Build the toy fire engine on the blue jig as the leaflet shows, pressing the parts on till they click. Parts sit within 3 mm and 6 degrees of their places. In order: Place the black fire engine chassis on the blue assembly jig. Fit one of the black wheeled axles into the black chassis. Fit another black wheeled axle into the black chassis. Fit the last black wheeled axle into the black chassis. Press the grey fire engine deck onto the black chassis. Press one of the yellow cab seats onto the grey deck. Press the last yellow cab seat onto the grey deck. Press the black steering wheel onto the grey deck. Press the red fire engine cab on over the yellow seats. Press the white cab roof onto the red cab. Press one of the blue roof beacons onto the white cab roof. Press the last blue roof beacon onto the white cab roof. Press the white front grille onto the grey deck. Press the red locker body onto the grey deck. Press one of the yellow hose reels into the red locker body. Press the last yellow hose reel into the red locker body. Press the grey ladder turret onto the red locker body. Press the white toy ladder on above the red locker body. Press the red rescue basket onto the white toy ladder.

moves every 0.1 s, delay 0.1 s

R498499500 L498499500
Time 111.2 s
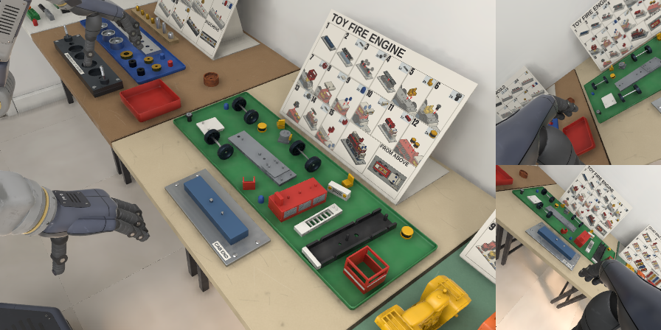C543 R445635350500600500577500564096t515488623i521606624m504606625r487607622l472604602e400651307 L430619464500600500423500436096t515512623i521394624m504394625r487393622l472396602e366632447

R498497500 L498497500
R499492500e500493500 L499492500e500493500
R499486500e499486501 L499486500e500486500
R498479500e500481501 L498480500e500480500
R498474501e503476499 L498475501e501477500
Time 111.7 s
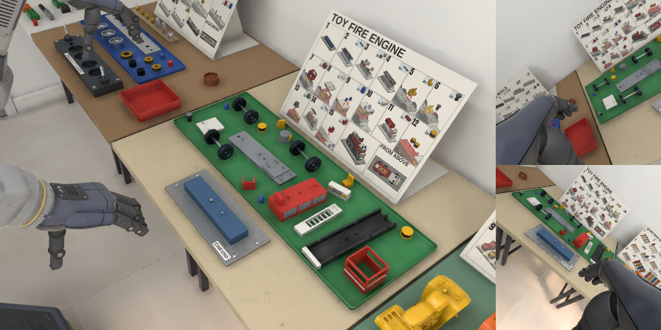C543 R445629350500600500577500564096t515488623i521606624m504606625r487607622l472604602e400645307 L430614464500600500423500436096t515512623i521394624m504394625r487393622l472396602e366626447

R498473501e504475499 L498473501e502475500
R499476500e503477499 L498475500e501477500
R499480500e500480500 L498479500e500480500
R499480500e499481501 L499481500e499481500
R498478500e500479501 L498479500e500479500
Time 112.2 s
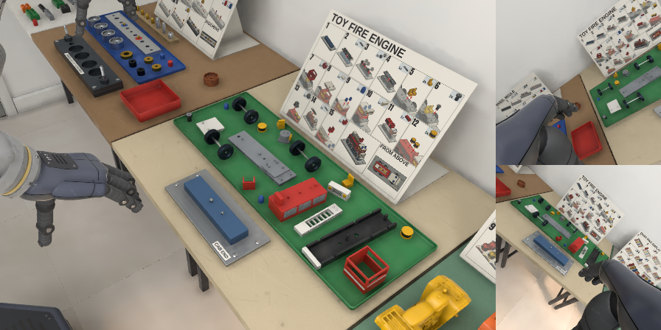C543 R445617350500600500577500564096t515488623i521606624m504606625r487607622l472604602e401632307 L430601465500600500423500436096t515512623i521394624m504394625r487393622l472396602e367613447

R498477500e501478500 L498477500e500478500
R498478500e500479500 L498478500e500478500
R498478500e500479500 L498479500e500479500
R499479500e500480500 L498479500e500479500
R499481500e499481501 L498480500e500481500
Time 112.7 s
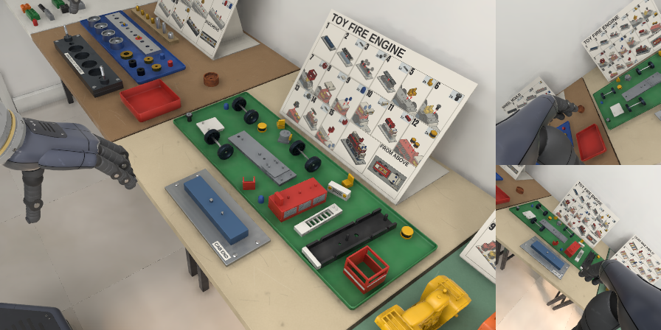C543 R445605350500600500577500564096t515488623i521606624m504606625r487607622l472604602e401620307 L430589464500600500423500436096t515512623i521394624m504394625r487393622l472396602e367602447

R498485500e495485503 L499485500e498484500
R498492500e495492502 L499492501e498491500
L498498501
hold
hold
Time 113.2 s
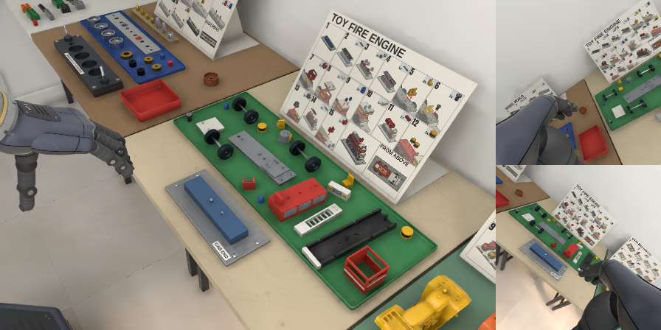C543 R445601350500600500577500564096t515488623i521606624m504606625r487607622l472604602e400617307 L430585465500600500423500436096t515512623i521394624m504394625r487393622l472396602e366598447

hold
R498498500
B502498500
B507493499
B514486498
B521479496
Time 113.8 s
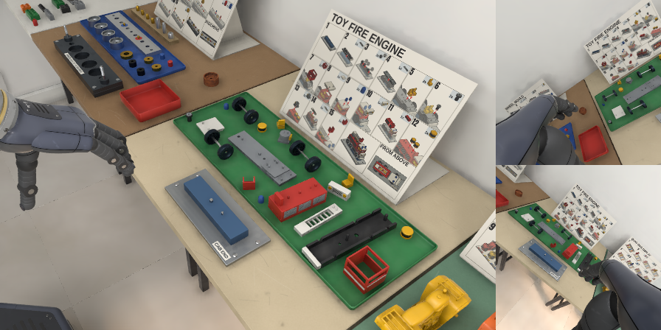C543 R447600350500600500577500564096t515488623i521606624m504606625r487607622l472604602e404616306 L432585464500600500423500436096t515512623i521394624m504394625r487393622l472396602e370597446

B527472495
B533467495
B537462495
B541458493
B544455493
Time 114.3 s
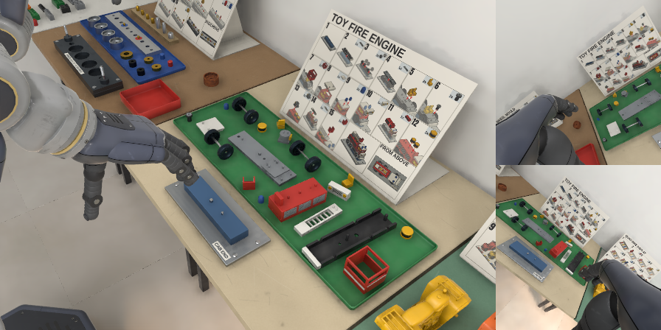C543 R472601345500600500578501563096t515488623i521606624m504606625r487607622l472604602e429616302 L459585460500600500422500438096t515512623i521394624m504394625r487393622l472396602e398597442

B547453493
B547452492
B547452492
B546453493
B545455493
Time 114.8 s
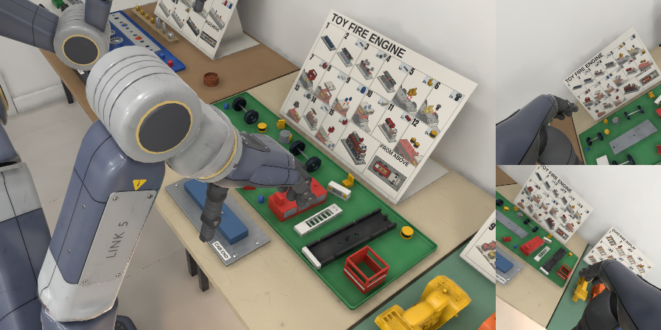C543 R507601337500600500580501560096t515488623i521606624m504606625r487607622l472604602e463616295 L498585451500600500420500440096t515512623i521394624m504394625r487393622l472396602e437597436

B541458493
B537462494
B532467495
B527473496
B521479496
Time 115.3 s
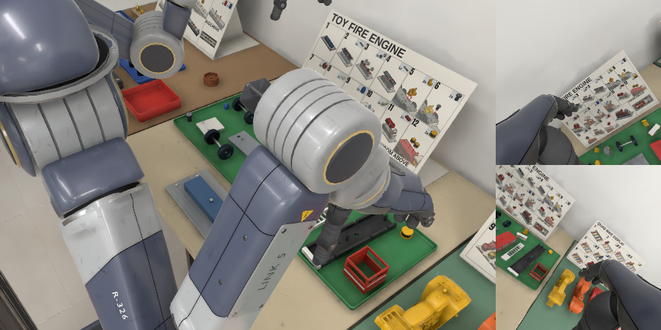C543 R536601329499600500581501559096t515488623i521606624m504606625r487607622l472604602e489616289 L529585444499600500419500442096t515512623i521394624m504394625r487393622l472396602e465598431

B514486497
B507493499
hold
hold
hold
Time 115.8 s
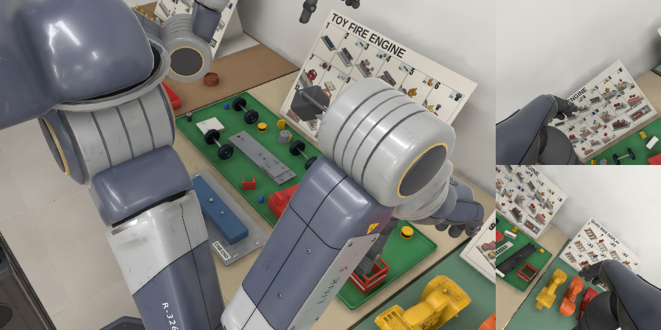C543 R542601327500600500581500558096t515488623i521606624m504606625r487607622l472604602e494616287 L536585442500600500418500442096t515512623i521394624m504394625r487393622l472396602e471598430

hold
hold
hold
L498499500
hold
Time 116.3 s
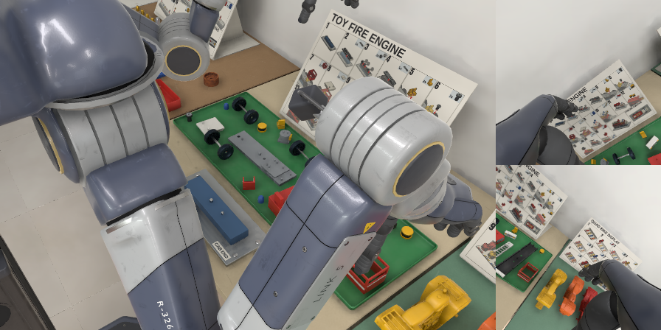C543 R542601327499600500581501558096t515488623i521606624m504606625r487607622l472604602e494616288 L537585442499600500418500442096t515512623i521394624m504394625r487393622l472396602e471597429

hold
hold
hold
Ri501500500r500489501l500498501
Ri502500500m501500500r500458494l502476507
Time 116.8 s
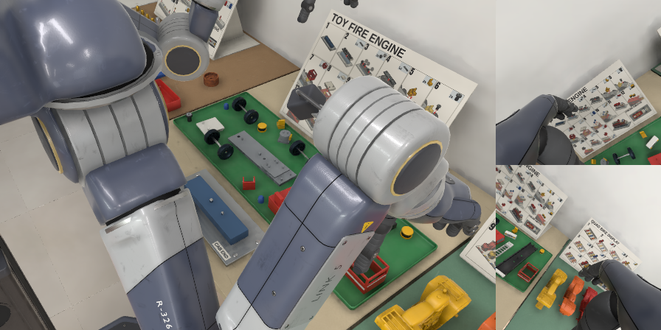C543 R542601327500600500581500558096t515488623i521606624m504606625r487607622l472604602e494616288 L536585442500600500418500442096t515512623i521394624m504394625r487393622l472396602e471597429

Rm502500500r502436467l506446496
Ri502500500r503448447l507438468
Rr502477454l504461454
Rr501497475l502488462
Rr500500493
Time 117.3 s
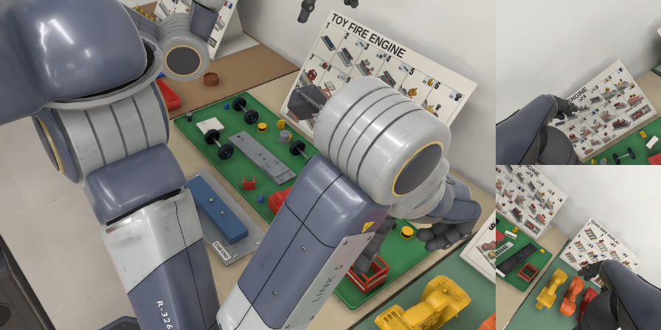C543 R542601327500600500581500558096t515488623i524605624m506606625r490541571l478538570e494616288 L536585442500600500418500442096t515512623i521394624m504394625r487393622l472396602e471597429

Rt500501500i500499500m500499500r500499497
R499505506500496500500t500509501i500488501m500491500l500500498e496501499 L493503504500502500500
R501514514500491500500t500511501i500485501m500488500r500500499e492504499 L484510509500506500500
R503523523500486500500t500515501i500487500m500488500e492510507 L474518516500511500500
R504530532500480500500t500512500i500496500m500488500e494516516 L466524522500514500500
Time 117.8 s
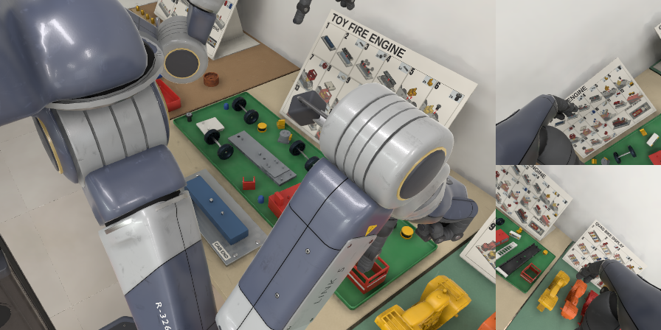C543 R543606331499600500576501565082t515497624i524592625m506597625r490540566l478539560e491618288 L532588445500600500415500448096t515512623i521394624m504394625r487393622l472396602e467604432

R505536538500476499500t500506500i500495500m500495500e496518520 L461528526500516500500
R506540541500475499500t500504500m501495500e497516520 L458531527499518500500
R506542541500474499500t500506500m500499500 L456532527499519500500
R506542541500473499500t500513500i500495500m500496500r500500498l501500498 L456532527500519500500
R507542542501473500500t500504500i500498500m500498500r500500499l501500499 L456532528500519500500
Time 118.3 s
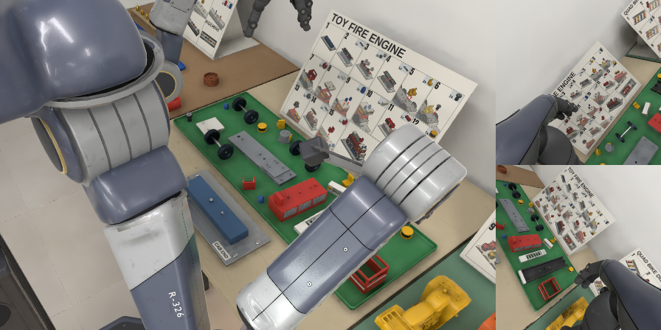C543 R547627353500600499538501592063t515509624i524586625m506588625r490540566l478539560e491626299 L510605459500600500402500478096t515512623i521394624m504394625r487393622l472396602e449622439

R507542542500473500500t500496500i500501500m500499500r500501500 L456532528500519501500
R507543542500473499500r500500501l500500501 L456532528500518501500
R507542541501473499500 L456533528500518500500
R507542541501473499500 L457532528500519500500
R507541541501474499500 L457532528500519500500e465509515
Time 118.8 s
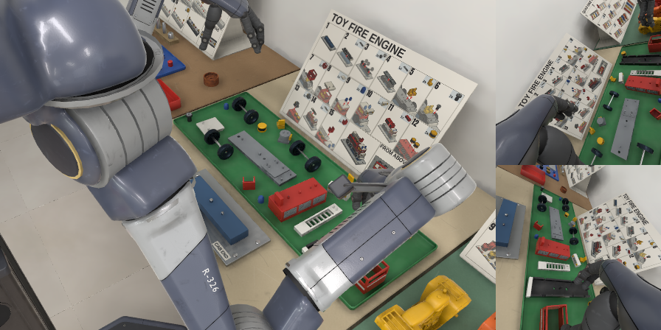C543 R551651375500600499487501599064t515508624i524586625m506586625r490540566l479539560e503624308 L487623474501600500401501514096t515512623i521394624m504394625r487393622l472396602e432631443

R507538539501476499500 L459530526500518500500e460507520
R506533534500478499500 L462527524500516501500e464504517
R504527525500484499500 L470522519500512501500e472501513
R502522513501491499500 L478516513500509500500e479500509
R501514504 L486509507500506500500e488499506
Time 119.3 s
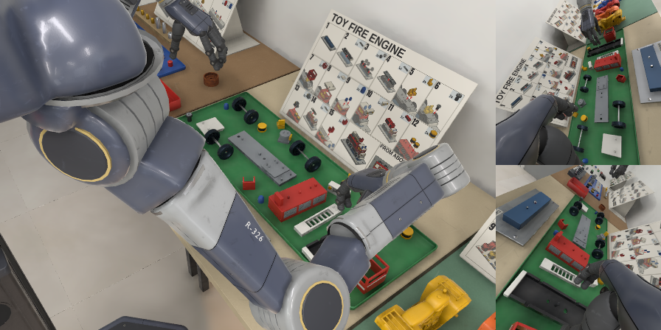C543 R554670393500600499450501587064t515507624i524586625m506586625r490540566l479539560e515619321 L468638487500600500409500542096t515512623i521394624m504394625r487393622l472396602e414633450

Le495499503
hold
R500499500500500500500
hold
L499500500
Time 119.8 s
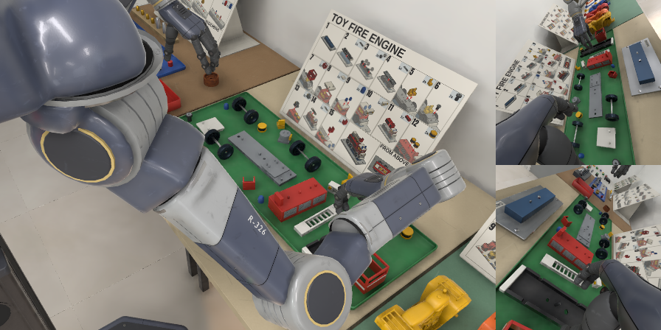C543 R555673394501600499449501586064t515507624i524586625m506586625r490540566l479539560e515619322 L466639488500600500411500545096t515512623i521394624m504394625r487393622l472396602e413633451

R499502499
R500508498
R500513498
R500514499
R499514500
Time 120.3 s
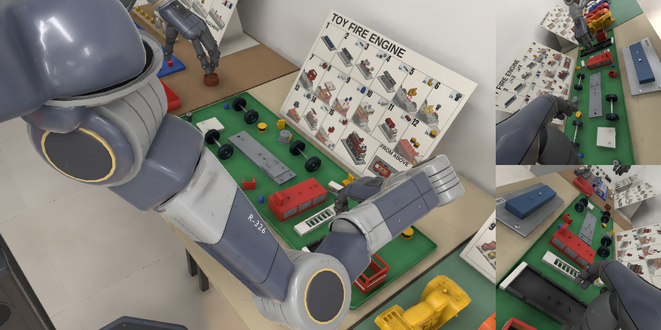C543 R555677394500600499449501586064t515507624i524586625m506586625r490540566l479539560e515620323 L466639488500600500411500545096t515512623i521394624m504394625r487393622l472396602e413633451

R499513500t500501500i500499500m500499500
R499510499t500502500
R499507499t500510500i500496500m500496500r500500499l500500499
Rt500504500i500496500m500496500r500501500l501500500
R499501500t500507500i500496500m500496500r500500499l500500499
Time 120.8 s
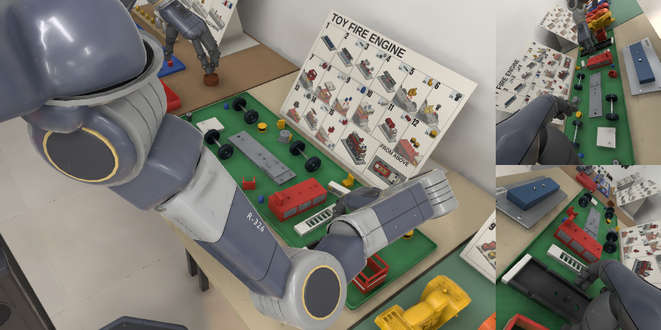C543 R555683394500600499449501586057t515512624i524584625m506584625r490540566l479539559e514621324 L466639488500600500411500545096t515512623i521394624m504394625r487393622l472396602e413633451

Rt501516498i499491499m500491498r500500497l500500498
Rt500504500i500495500m500495500r500500501l500500501
Rt500499500i500499500m500499500r500500501l500500501
Rt500508499i500495500m500495500r500500501l501500500
Rt501520496i499491499m500491498r500500497l501500497
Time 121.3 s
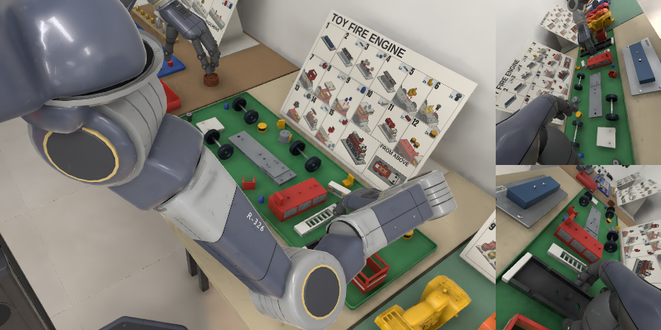C543 R555683394501600499449501586049t515515624i524580625m506580625r490540566l479539559e514621324 L466639488500600500411500545096t515512623i521394624m504394625r487393622l472396602e413633451

Rt502527494i499488498m500488497
Rr500500497
Rt502526494i499486498m500486497r500500497l501500498
Rl501500498
Rr500500497l500500498
Rt502527494m499487497r500500497l500500498
hold
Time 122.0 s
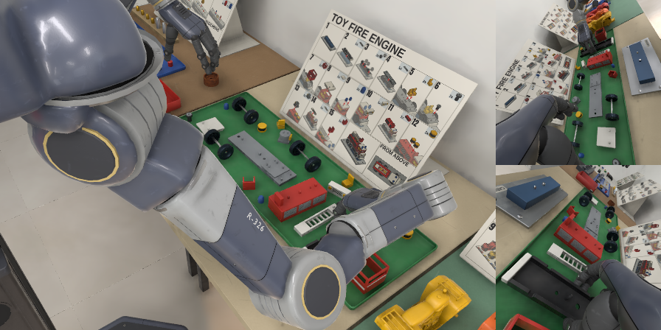C543 R555683394501600499449501586046t515517624i524578625m507579625r490540560l479539555e514621324 L466639488500600500411500545096t515512623i521394624m504394625r487393622l472396602e413633451

Rr500501498l500501498
hold
R499498499
Rr499501499l500501499
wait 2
R499489499r500501499l500501499
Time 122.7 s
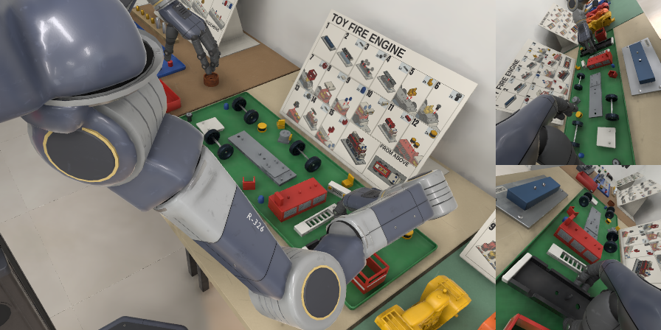C543 R555683394501600499449501586046t515517624i524578625m506579625r490541557l478541552e514621324 L466639488500600500411500545096t515512623i521394624m504394625r487393622l472396602e413633451

R498477499500499500500
R493466501500496500500
R485461503500491500500
R473471506500483500500
R463486508500476501500
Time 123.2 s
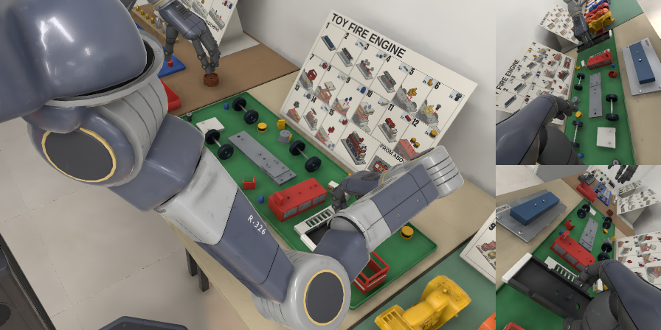C543 R550668395501600500440501580046t515517624i524578625m506579625r490542556l478542551e515619322 L466639488500600500411500545096t515512623i521394624m504394625r487393622l472396602e413633451

R459495510500473501500e505497508
R458497510500473500500e505497510
R458498509500474500500e504498512
R458498509500473501500
R458498509500473500500
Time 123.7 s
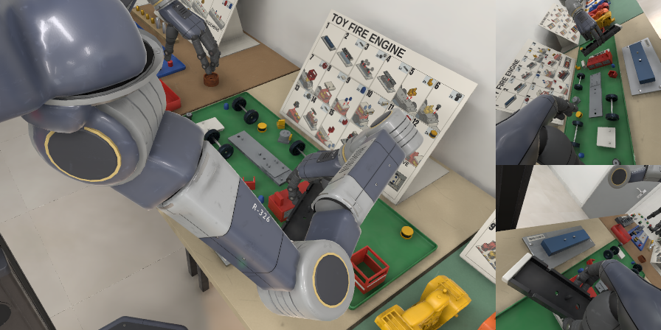C543 R528666400501600500409501541046t515517624i524578625m506579625r490542556l478542551e517618327 L466639488500600500411500545096t515512623i521394624m504394625r487393622l472396602e413633451

R459498510500474500500
R458499510500474500500
R458498509500473500500
R459498509500473500500
R459498509500473500500 L499499499
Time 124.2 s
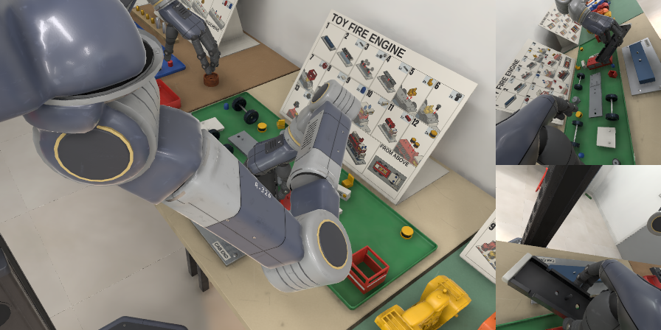C543 R505665406501600501400501491046t515517624i524578625m506579625r490542556l478542551e518618339 L466639488500600500411500545096t515512623i521394624m504394625r487393622l472396602e413633451

R459498509500474501500e502493531
R460499509500475501500
R466506507500478500500
R474514505500483500500
R485517502500491500500
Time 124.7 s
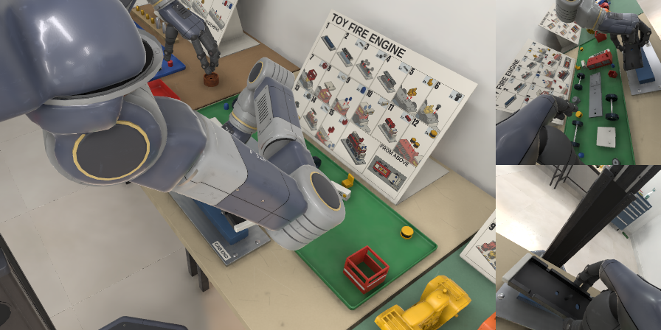C543 R485666411501600501415501447046t515517624i524578625m506579625r490542556l478542551e516616355 L465639488500600500411500545096t515512623i521394624m504394625r487393622l472396602e413633451

R495517499
R499510499
R500503499
hold
hold
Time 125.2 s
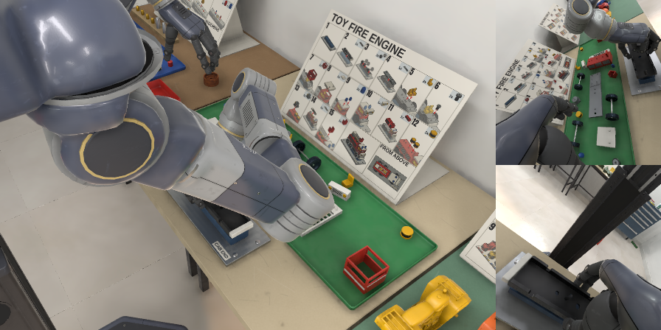C543 R483672411501600500418501443046t515517624i524578625m506579625r490542556l478542551e515617356 L465639488500600500411500545096t515512623i521394624m504394625r487393622l472396602e413633451

hold
R501500499
R501502500
R501503500
R500504499
R500504499
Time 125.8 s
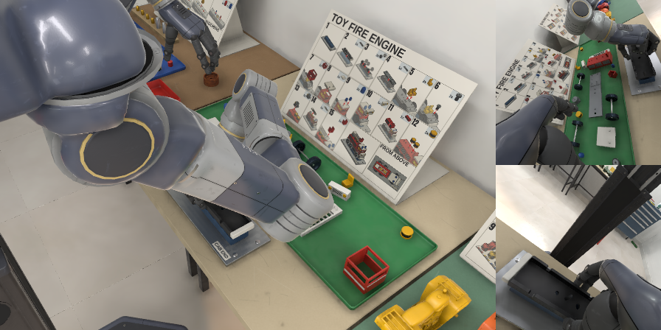C543 R483673412501600501418501443046t515517624i524578625m506579625r490542556l478542551e515617356 L465639488500600500411500545096t515512623i521394624m504394625r487393622l472396602e413633451

R499504499
R499504499
R500504499
R500504499
R500503499
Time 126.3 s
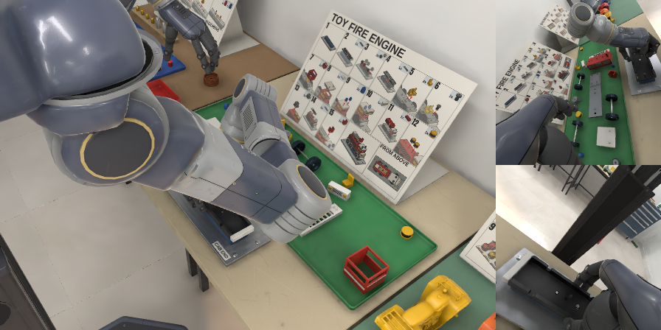C543 R483676412501600501418501443046t515517624i524579625m506579625r490542556l478542551e514617356 L465639488500600500411500545096t515512623i521394624m504394625r487393622l472396602e413633451

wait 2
Rt502520496i499490499m500490498r500501500
Rt501507499i500497500m500497499
Rt500499500i500501500m500501500r500499500
Rt500498500i500502500m500502500r500499500
Rt500497500i500503500m500503500
Rt500496500i500504500m500504500
R499499498t500492500i500506500m500506500r500500503l500498504
Rt500494500i500503500m500503500r500499503l500499503
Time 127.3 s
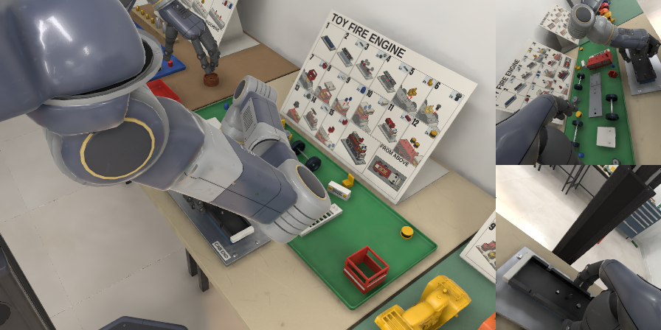C543 R483677412501600501418501443054t515514624i524582625m506583625r490542556l478542551e514617356 L465639488500600500411500545096t515512623i521394624m504394625r487393622l472396602e413633451

Rr500499507l501498506
R500493499l501500503
R500485499l500500503
R504476503500504500500r500500502l500500502
R510471507500509500500t500498500i500502500m500502500r500500502e510490501
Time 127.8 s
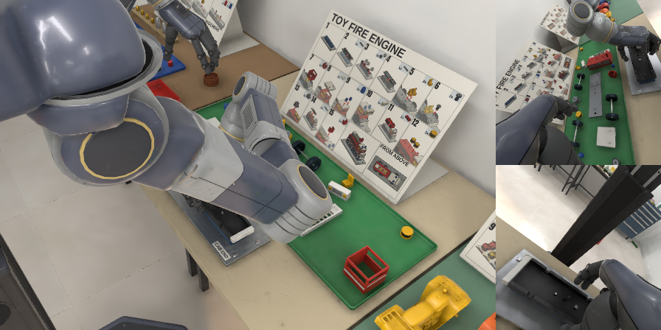C543 R483672412501600501417501444063t515508624i524586625m506586625r490540564l478540557e515616356 L465639488500600500411500545096t515512623i521394624m504394625r487393622l472396602e413633451

R521478515500518500500t500490500i500510500m500510500r500500502e510490499
R531491523500528500500t500485500i500513500m500515500l500500501e506494498
R536499527500534500500e504496498
R538501528500536500500i500507500
R538501528501535500500l501499501
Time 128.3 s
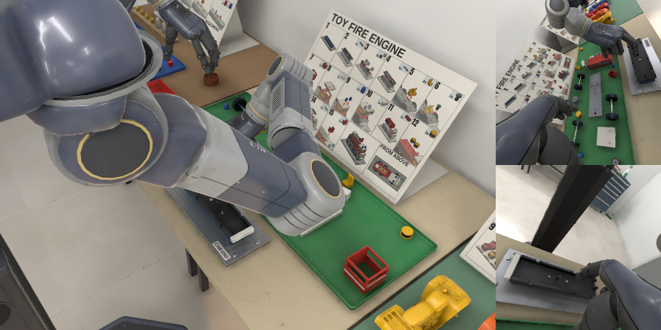C543 R498665423501600500401501487091t515493624i524599626m506600625r490540566l478540559e519613355 L465639488500600500411500545096t515512623i521394624m504394625r487393622l472396602e413633451

R538501528501535499500m500501500
R538501528501535499500
R538500528501535500500
R538500528501535500500e504493505
R537501528500535499500
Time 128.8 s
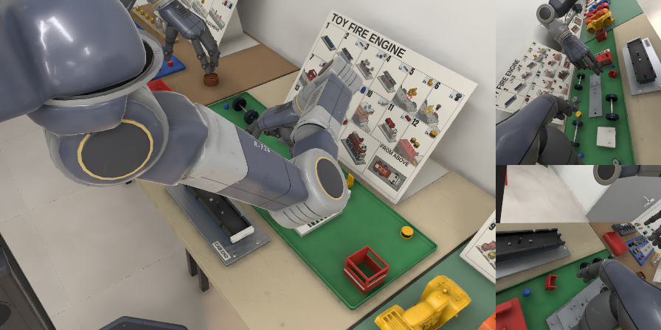C543 R520665439500600499414500552094t515493624i524601626m506601625r490540566l479539560e520611357 L465639488500600500411500545096t515512623i521394624m504394625r487393622l472396602e413633451

R534501526500532499500
R529500522501528499500
R520504515501520499500
R511509509501511499500
R505509504501505499500
